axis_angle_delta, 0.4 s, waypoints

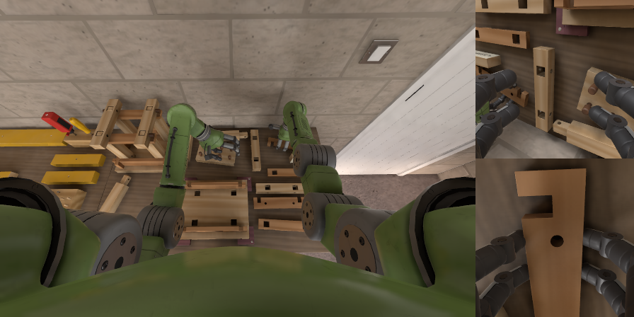R 601 -239 15, 0 0 -100, 97 -22 0, 44, tips 19 -30 146, 18 29 146, -18 30 146, -18 -30 146. L 443 39 199, 0 -50 -87, -1 87 -50, 69, tips 18 43 146, 18 -42 146, -18 -42 146, -18 43 146. Base. Head 0 63. Camera 97 0 826, 45 0 -89, 0 -100 0

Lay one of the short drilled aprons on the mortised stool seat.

right position: -0.6 1.2 5.0; rotation: 0.34 -0.46 0.82 4.7; gripper: 2.9; thumb: 0.0 2.9 -1.1; index: 0.0 -4.1 -1.8; middle: 0.0 -4.1 -1.8; ring: 0.0 4.0 -1.8
left position: 3.8 4.2 1.4; gripper: 3.8; thumb: 0.0 -1.7 0.0; index: 0.0 1.6 0.0; middle: 0.0 1.6 0.0; ring: 0.0 -1.7 0.0
base: 0.0 0.0 0.0
